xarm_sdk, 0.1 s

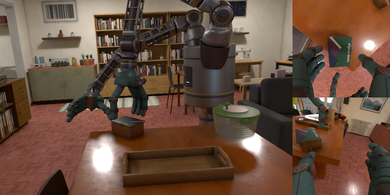R 838 171 80, 8 96 -27, 98 -3 20, 202, tips 0 -119 232, 37 117 234, 0 117 235, -37 117 234. L 644 322 121, 10 7 -99, 82 56 13, 137, tips 0 84 232, 37 -82 235, 0 -82 235, -37 -82 235. Camera 789 1448 466, -21 -95 -23, -97 23 -4
right.set_servo_cartesian([837.8, 171.2, 80.2, 143.3, -70.7, 123.3])
right.set_gripper_position(850)
right.move_thumb(0.0, -119.2, 231.8)
right.move_index(36.8, 117.2, 234.4)
right.move_middle(0.0, 116.7, 234.8)
right.move_ring(-36.8, 117.0, 234.5)
left.set_servo_cartesian([644.4, 322.2, 120.7, 172.6, -0.1, 124.7])
left.set_gripper_position(578)
left.move_thumb(0.0, 83.8, 232.0)
left.move_index(36.8, -81.6, 234.7)
left.move_middle(0.0, -81.6, 234.7)
left.move_ring(-36.8, -81.7, 234.7)

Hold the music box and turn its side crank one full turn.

right.set_servo_cartesian([838.0, 171.4, 80.0, 143.3, -70.7, 123.3])
right.move_thumb(0.0, -119.2, 231.7)
right.move_index(36.9, 117.4, 234.7)
right.move_middle(0.0, 116.7, 234.9)
right.move_ring(-36.9, 116.9, 234.5)
left.set_servo_cartesian([643.5, 322.3, 90.0, 172.5, 0.0, 124.6])
left.set_gripper_position(557)
left.move_thumb(0.0, 84.8, 232.0)
left.move_index(36.9, -81.6, 233.7)
left.move_middle(0.0, -81.6, 233.7)
left.move_ring(-36.9, -81.6, 233.7)
